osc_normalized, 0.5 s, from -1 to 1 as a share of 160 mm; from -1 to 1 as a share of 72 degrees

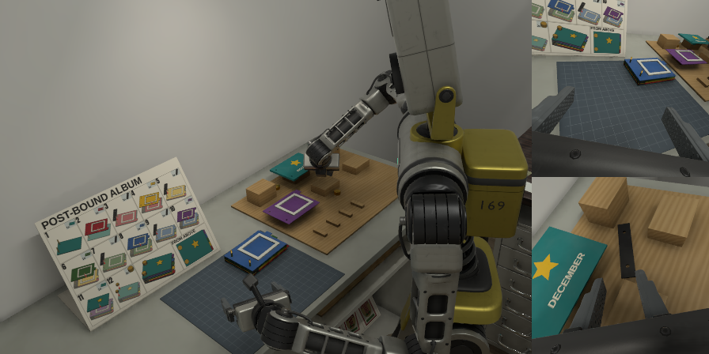R 340 -534 63, 3 -71 -70, -100 -4 -1, 38. L 424 147 126, 50 -78 -37, -84 -54 0, 110. Base. Camera 134 1005 973, 22 -83 -51, -97 -21 -8

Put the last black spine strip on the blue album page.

[-0.051, -0.133, -0.100, 0.007, 0.001, -0.042, 0.31, 0.000, 0.000, 0.000, 0.000, 0.000, 0.000, -1.00, 0.000, 0.000, 0.000]
